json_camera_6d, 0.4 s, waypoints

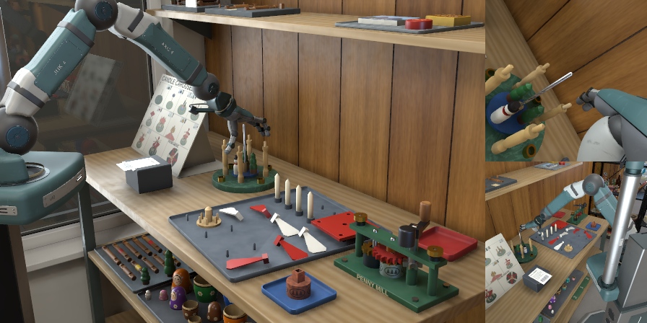R 15 -44 1734, 24 94 23, 66 -33 67, 96, tips 15 -36 107, 21 130 107, 4 130 108. Base. Camera 637, -3 -95 -31
{"arm": {"position": [0.015, -0.044, 1.734], "rotation": [-0.708, 0.007, 0.706, 0.665, -0.329, 0.671], "gripper": 0.096, "thumb": [0.015, -0.036, 0.107], "index": [0.021, 0.130, 0.107], "middle": [0.004, 0.130, 0.108]}, "base": [0.000, 0.000, 0.000]}

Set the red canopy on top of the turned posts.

{"arm": {"position": [0.006, -0.068, 1.727], "rotation": [-0.711, -0.003, 0.703, 0.666, -0.323, 0.672], "gripper": 0.096, "thumb": [0.015, -0.032, 0.111], "index": [0.021, 0.124, 0.111], "middle": [0.004, 0.125, 0.112]}, "base": [0.000, 0.000, 0.000]}
